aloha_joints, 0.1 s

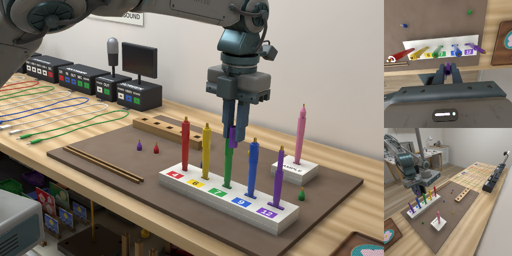R joints -80 -48 -106 90 -46 79 -8, 361 -438 976, 0 1 -100, -23 -97 -1, 16. Torso joints 447. Camera -398 -722 1281, 84 41 -35, 45 -89 3
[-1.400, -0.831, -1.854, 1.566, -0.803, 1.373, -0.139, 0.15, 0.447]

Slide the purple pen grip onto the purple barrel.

[-1.474, -0.864, -1.879, 1.361, -0.814, 1.487, -0.226, 0.00, 0.447]
